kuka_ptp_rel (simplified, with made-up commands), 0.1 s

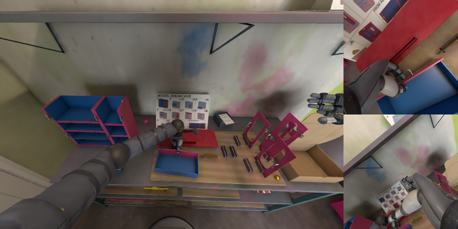R joints 0 48 65 136 -90 88 -98, 366 -367 1386, 53 78 -33, 82 -57 -4, 96, tips 15 -12 123, 21 106 124, 4 106 125, -13 107 122, -28 104 102. L joints 53 2 -71 59 46 -81 47, 518 -30 894, -53 6 -84, -84 9 54, 14, tips 15 -30 124, 23 -60 125, 6 -59 124, -10 -40 66, -22 -39 59. Torso joints 851. Base. Camera 133 2 1569, 73 2 -68, 3 -100 0

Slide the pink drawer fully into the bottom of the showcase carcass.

L: PTP_REL {A1 0.01, A2 -0.02, A3 0.00, A4 -0.05, A5 0.01, A6 0.02, A7 -0.02}
L: GRIP(9.9)
L: SET_thumb({thumb_x 0.0, thumb_y 1.4, thumb_z 0.0})
L: SET_index({index_x -0.1, index_y 1.9, index_z -0.2})
L: SET_middle({middle_x 0.0, middle_y 2.1, middle_z -0.2})
